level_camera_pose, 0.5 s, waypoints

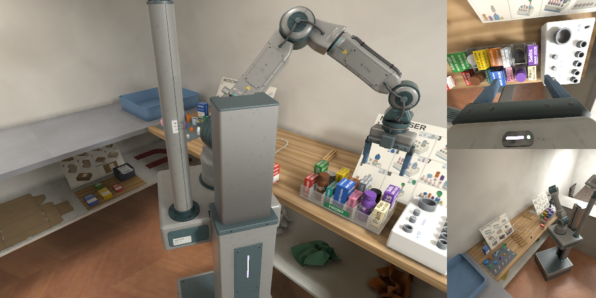R 492 441 711, 0 100 -1, 69 -1 -72, 97. Base. Camera 1450, -1 46 89, 100 2 0
R623610428500600499569499428097 B500500500

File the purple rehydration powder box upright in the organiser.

R623611428500600499569499428110
